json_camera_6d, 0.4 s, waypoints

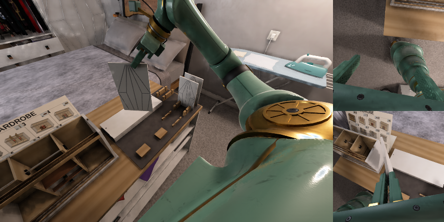R -109 -166 447, -64 49 59, 8 -72 69, 5. L -401 328 170, 0 69 72, 73 -49 47, 110. Base. Head -43 46. Camera 1482, 0 -69 -72
{"right": {"position": [-0.109, -0.166, 0.447], "rotation": [-0.767, -0.482, -0.424, 0.076, -0.724, 0.685], "gripper": 0.005}, "left": {"position": [-0.401, 0.328, 0.170], "rotation": [-0.680, -0.530, 0.506, 0.733, -0.491, 0.471], "gripper": 0.110}, "base": [0.000, 0.000, 0.000], "head": [-0.749, 0.806]}

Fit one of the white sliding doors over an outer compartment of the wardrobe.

{"right": {"position": [-0.223, -0.114, 0.351], "rotation": [-0.744, -0.328, -0.583, -0.217, -0.706, 0.674], "gripper": 0.000}, "left": {"position": [-0.401, 0.328, 0.170], "rotation": [-0.680, -0.530, 0.506, 0.733, -0.492, 0.470], "gripper": 0.110}, "base": [0.000, 0.000, 0.000], "head": [-0.747, 0.807]}
